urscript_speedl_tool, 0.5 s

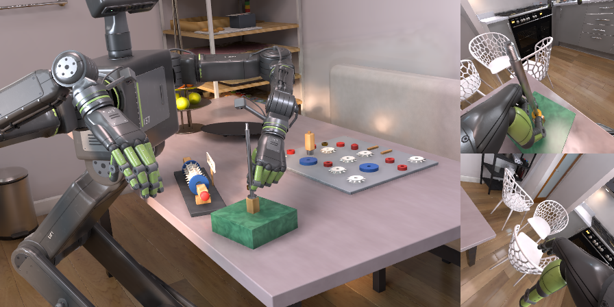R -199 338 950, 0 100 1, 76 1 -65, 96, tips 15 -12 123, 21 106 124, 4 106 125, -13 107 122, -28 104 102. L 8 495 1278, -45 89 2, -8 -6 99, 7, tips 18 -31 107, 19 -62 108, 6 -45 64, -10 -42 57, -22 -41 52. Base. Camera 604, -2 30 95, 100 8 0

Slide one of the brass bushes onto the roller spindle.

speedl(in_tool([0.000, -0.001, 0.000, 0.00, 0.00, 0.00]), a=5) # right
rq_move(0) # right
set_thumb([0.000, 0.000, 0.000]) # right
set_index([0.000, 0.000, 0.000]) # right
set_middle([0.000, 0.000, 0.000]) # right
set_ring([0.000, 0.000, 0.000]) # right
set_little([0.000, 0.000, 0.000]) # right
speedl(in_tool([-0.016, -0.002, 0.032, 0.00, 0.00, 0.00]), a=5) # left
rq_move(238) # left
set_thumb([0.000, 0.002, 0.002]) # left
set_index([-0.001, -0.009, 0.004]) # left
set_middle([0.000, 0.000, 0.000]) # left
set_ring([0.000, 0.000, 0.000]) # left
set_little([0.000, 0.000, 0.000]) # left
set_base([0.000, 0.000, 0.000])
